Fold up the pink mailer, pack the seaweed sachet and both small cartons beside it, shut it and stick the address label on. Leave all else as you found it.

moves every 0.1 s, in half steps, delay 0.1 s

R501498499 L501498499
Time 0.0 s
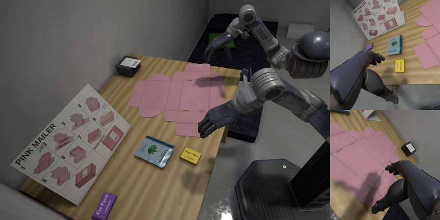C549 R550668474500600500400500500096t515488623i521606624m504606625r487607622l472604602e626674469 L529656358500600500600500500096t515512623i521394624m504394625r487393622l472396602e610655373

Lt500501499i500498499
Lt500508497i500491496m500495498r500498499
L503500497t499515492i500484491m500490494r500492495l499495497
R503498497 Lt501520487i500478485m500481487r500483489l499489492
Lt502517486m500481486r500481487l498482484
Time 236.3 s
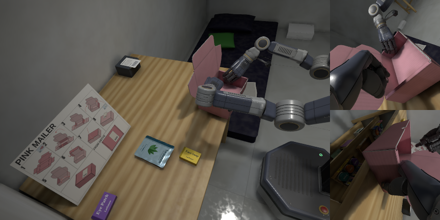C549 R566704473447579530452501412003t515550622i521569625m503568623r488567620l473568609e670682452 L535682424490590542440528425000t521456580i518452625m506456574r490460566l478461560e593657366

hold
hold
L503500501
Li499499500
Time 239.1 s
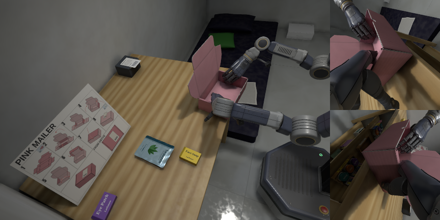C549 R566704473447579530452501412003t516550622i521569625m505568623r487567620l472569610e670681452 L534703418458587527446500416096t515521618i521389621m504390623r488391620l472392599e608672359

Lt500495502i500505502m500506501r500504500l500503503
Lt500494503i500505502m500506500r500506500
Li500504502m500505500r500506500l500503502
Lt500496502m500505500r500506500l500504502
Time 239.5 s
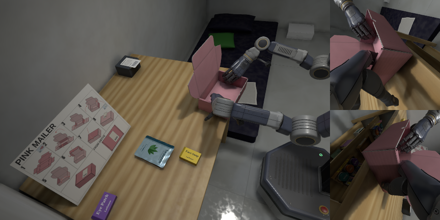C549 R566704473447579530452501412003t516550622i521569625m505568623r487567620l472569610e670682452 L534703418458587527446500416096t515515621i521396624m504397625r488398621l472398603e608672359

Lt500496502i500505501m500506500r500506500l500504502
Lt500496501m500505500r500506500
Lt500493501m500505500r500506500l500497499
Lt500491501m500505500r500506500l500501500
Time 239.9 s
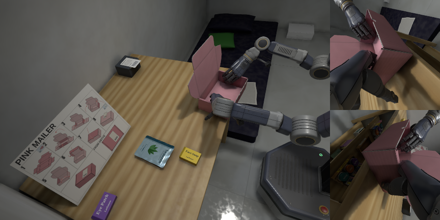C549 R566704473447579530452501412003t516550622i521569625m505568623r487567620l472569610e670682452 L534703418458587527446500416091t515510623i520404627m504404625r488406621l472402605e608672359

Lt500492501m500505500r500506500
Lt500493500m500505500r500506500l500505502
Lt500494500i501491497m500505500r500506500l500505502
Lt500495500m500505500r500506500l500506502
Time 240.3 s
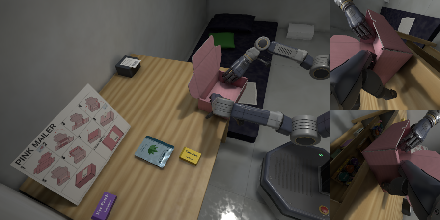C549 R566704473447579530452501412003t516550622i521569625m505568623r487567620l472569610e670682452 L534703418458587527446500416079t515501624i520405627m504409625r488413621l473406607e608672359

Lt500494500m500505500r500505500l500506501
Lt500494500m500505500r500505500l500503500
Lt500495500m500505500r500505500l499500499
L501500502t500495500m500505500r500505500l499497498
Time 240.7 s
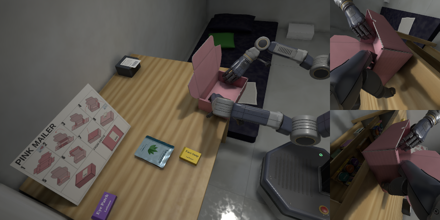C549 R566704473447579530452501412003t516550622i521569625m505568623r487567620l472569610e670682452 L534703418458587527446500416070t515493624i521400626m504416625r488420621l474417611e608672359

Lt500495500i500496499m500505500r500505500l499497498
Lt500495500m500505500r500505500l499496498
Lt500496500m500505500r500504500l499492498
L502498499t500496500m500505500r500504500
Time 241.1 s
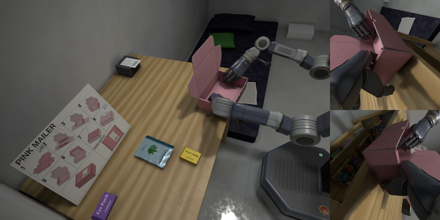C549 R566704473447579530452501412003t516550622i521569625m505568623r487567620l472569610e670682452 L534703418458587527446500416063t515488624i521397625m504422625r488426621l473417611e608672359

Lt500496500m500505500r500504500
Lt500496500m500505500r500504500
Lt500497500m500505500r500504500
Lt500497500m500505500r500504500
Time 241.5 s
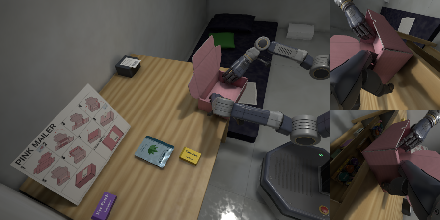C549 R566704473447579530452501412003t516550622i521569625m505568623r487567620l472569610e670682452 L534702418458587527446500416055t515483624i521397625m504429625r488431621l472410609e608672359

Lt500497500m500505500r500504500
Lt500497500m500505500r500504500
Lt500497500m500505500r500504500
Rt503525486m500488494 Lt500497500m500505500r500504500
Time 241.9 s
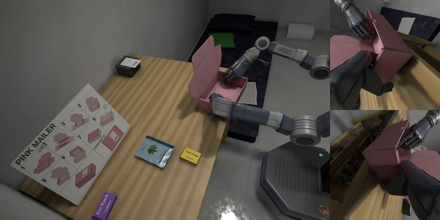C549 R566704473447579530452501412003t516550622i521569625m505568623r487567620l472569610e670682452 L534703418458587527446500416049t515480624i521397625m504435625r488436621l472410609e608672359

Lt500497500m500505500r500504500
Lt500497500m500505500r500504500
Lt500497500m500505500r500504500
Lt500497500m499500500r499500500
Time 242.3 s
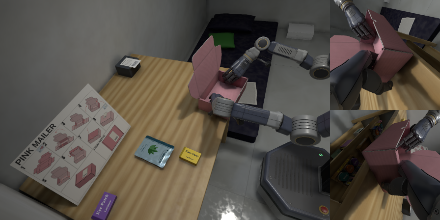C549 R566704473447579530452501412003t516550622i521569625m505568623r487567620l472569610e670682452 L534702418458587527446500416043t515476624i521397625m504440626r488440622l472410609e608672359

Lt500497500m500499500r500499500
Lt499497500
Lt499497500
Lt500497500
Lt500497500
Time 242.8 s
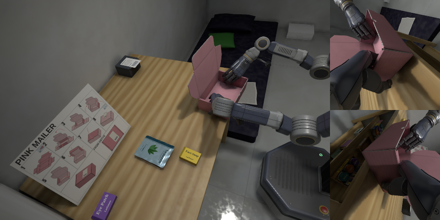C549 R566704473447579530452501412003t516550622i521569625m505568623r487567620l472569610e670682452 L534702418458587527446500416039t515472624i521397625m504439626r488439622l472410609e608672359

Lt500497500
Lt500497500
hold
Lt500498500
Lt500498500
Lt500497500
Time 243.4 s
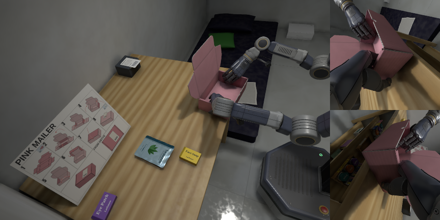C549 R566704473447579530452501412003t516550622i521569625m505568623r487567620l472569610e670682452 L534702418458587527446500416035t515468624i521397625m504439626r488439622l472410609e608672359

hold
Lt500497500
Lt500497500
hold
Lt500497500
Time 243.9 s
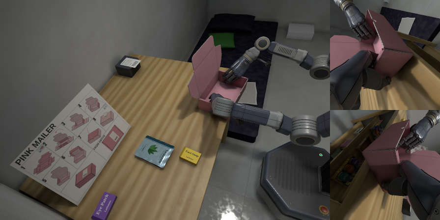C549 R566704473447579530452501412003t516550622i521569625m505568623r487567620l472569610e670682452 L534702418458587527446500416031t515464624i521397625m504439626r488439622l472410609e608672359

Lt500497500
L500504500t500494498i500503501m500503499r500484500
L500506500t502480491i499512503m500508497l500501500
L503504501t504468483i499520504m500512495
Lt505467481i499520503m500512494l500502501
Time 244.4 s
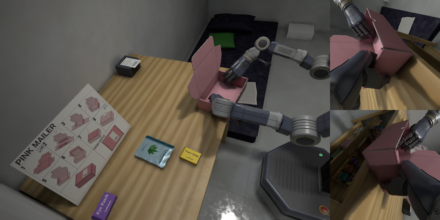C549 R566704473447579530452501412003t516550622i522569625m505568623r487567620l472569610e670681452 L534703418458586527446500416023t515459623i521404627m504440626r488425622l472411609e608672359

Li500514501m501513494r500502499l500503501
Lt505471483m501515493r500506499
L506500504t505472484l500501500
R498512494503494501500 L509500496500494500500r499500500
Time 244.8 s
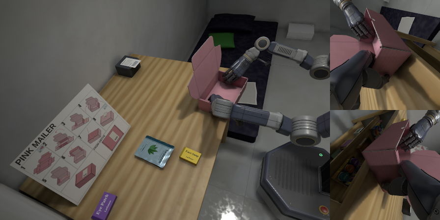C549 R566704473447579530452501412003t516550623i522569625m505568623r487567620l472569610e670681452 L534703417458586527446500416012t515457622i520422629m504438626r488427621l472414610e608672359

R490510491503488503500 L514500486500488500500r500496501
R486508486502484504500 L516500480500486500500m501517493l500501500
R483508485502484504500 L513500479501486497500
R483506485502486504500 L513500479501486497500t504473485r500501500
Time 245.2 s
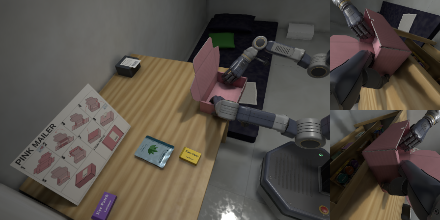C549 R564704472445580525459501409003t516550623i522568625m505568623r487567620l472569610e668681454 L536704414455586524452500412011t515456622i520422629m503438626r488425622l472414610e612675357

R485506485503486501500 L513498479500486500500r500503499
L508498488500490500500
R499506492502496504500 Lm503517492r500500499
hold
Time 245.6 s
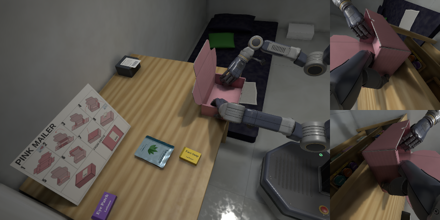C549 R561704470443580522466502406003t516550623i522568625m505568623r487567620l472569610e664679456 L538704410454587521459500409011t515456622i520422629m502438626r488427621l472415610e617677355

hold
Lr500502500
R500506496 B506500500
B516500500
